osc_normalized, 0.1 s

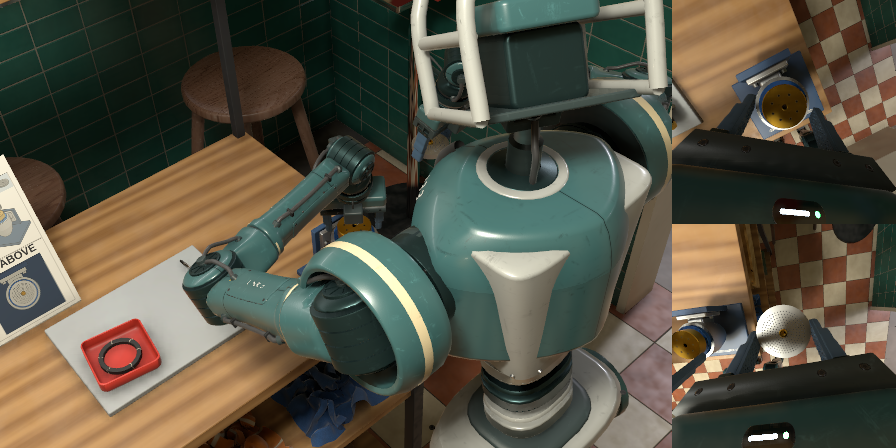R 447 -300 189, 28 2 -96, 8 -100 0, 68. L 433 -89 138, 24 -21 -95, -64 -77 0, 76. Base. Camera -403 612 1172, 57 -45 -69, -66 -75 -5

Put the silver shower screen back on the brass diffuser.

[0.000, 0.000, 0.000, 0.000, 0.000, 0.000, -0.06, 0.005, 0.040, 0.042, -0.021, -0.037, 0.027, -0.39, 0.000, 0.000, 0.000]
